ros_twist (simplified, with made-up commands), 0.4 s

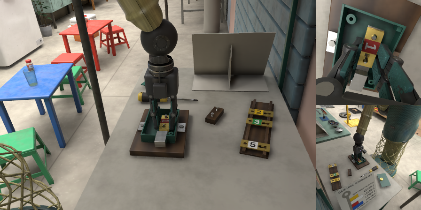R 685 -71 847, -1 0 -100, 97 -23 -1, 28. Camera 638 -699 1276, 4 85 -52, 99 -10 -8

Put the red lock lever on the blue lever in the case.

twist: {linear: {x: 0.000, y: 0.000, z: -0.006}, angular: {x: 0.00, y: 0.00, z: 0.00}}
gripper: {position: 0.043}
